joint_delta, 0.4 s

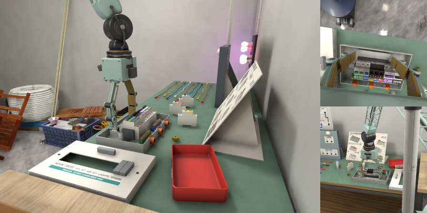R joints -48 49 105 0 26 48, 545 565 903, 0 0 -100, -1 100 0, 140. Torso joints 223. Base. Camera 937 -92 1202, -32 89 -31, 94 34 0

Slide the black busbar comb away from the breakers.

R500500500500500501472 B500500500
